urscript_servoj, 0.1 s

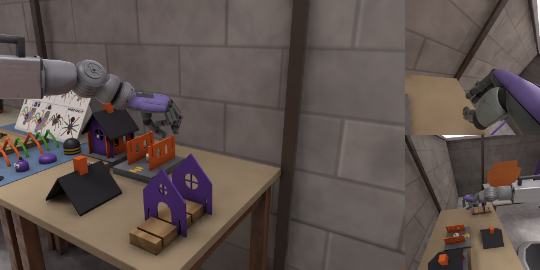R joints 43 83 158 -35 -31 53, 616 -578 949, 27 -28 -92, 29 -89 36, 15, tips 16 32 122, 24 62 123, 6 63 123, -8 31 78, -18 32 71. Torso joints 673. Base. Camera -149 -780 1192, 94 14 -31, 14 -99 -1
servoj([0.7432, 1.4433, 0.158, -0.6181, -0.5339, 0.9240])
rq_move(214)
set_thumb([0.016, 0.032, 0.122])
set_index([0.024, 0.062, 0.123])
set_middle([0.006, 0.063, 0.123])
set_ring([-0.008, 0.031, 0.078])
set_little([-0.018, 0.032, 0.071])
set_torso([0.673])
set_base([0.000, 0.000, 0.0000])

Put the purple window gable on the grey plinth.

servoj([0.7914, 1.4530, 0.153, -0.4814, -0.4860, 0.6283])
rq_move(213)
set_thumb([0.016, 0.033, 0.122])
set_ring([-0.009, 0.031, 0.078])
